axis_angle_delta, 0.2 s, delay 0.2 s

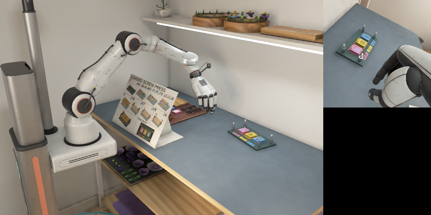R 762 -57 107, 15 1 -99, -10 -100 -3, 2, tips 21 50 176, 23 84 178, 9 62 104, -14 57 90, -31 57 82. Base. Camera -299 -1318 799, 47 79 -38, 86 -52 -1

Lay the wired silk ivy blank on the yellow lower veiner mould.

position: -4.0 9.7 0.0; rotation: 0.07 0.70 0.71 2.0; gripper: 0.3; thumb: 0.0 -0.1 0.0; index: -0.1 0.0 0.0; middle: 0.0 0.0 0.1; ring: 0.0 0.0 0.4; little: 0.0 -0.1 0.2
base: 0.0 0.0 0.0
